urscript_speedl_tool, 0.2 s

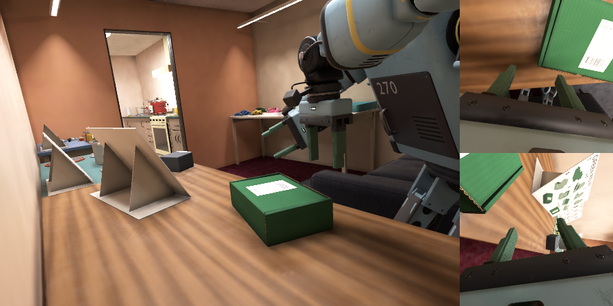R 118 163 835, -91 41 8, -42 -91 -5, 70. L 186 146 541, 0 100 0, -30 0 95, 70. Base. Camera 321, -2 21 98, 99 11 0

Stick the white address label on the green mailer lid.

halt
